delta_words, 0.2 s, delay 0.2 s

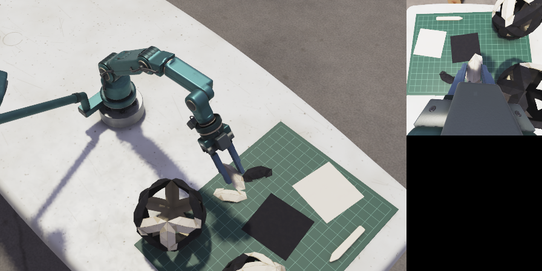R 79 1127 694, 41 82 -39, -77 8 -64, 34. Camera 2027, 0 81 59, 100 0 0

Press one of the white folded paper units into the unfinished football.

R left 106 up 47 near 56 tipaway 5 cw 8 tipright 10 close 1
